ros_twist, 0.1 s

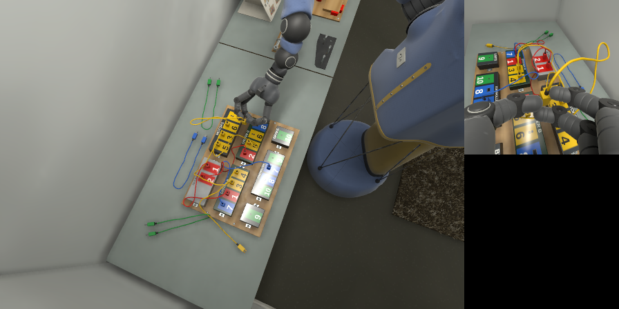R 726 164 1065, 50 54 -68, 76 -65 5, 0, tips 0 -10 158, 15 20 163, -15 -1 157. Base. Camera 724 614 2005, 5 -32 -95, -100 -1 -5

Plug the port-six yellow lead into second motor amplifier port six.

twist: {linear: {x: -0.069, y: -0.033, z: -0.217}, angular: {x: 0.09, y: -0.33, z: 0.09}}
gripper: {position: 0.000}
thumb: {thumb_x: 0.000, thumb_y: -0.030, thumb_z: 0.020}
index: {index_x: 0.000, index_y: 0.023, index_z: 0.023}
middle: {middle_x: 0.000, middle_y: 0.020, middle_z: 0.020}
cmd_vel: {linear: {x: 0.000, y: 0.000}, angular: {z: 0.00}}
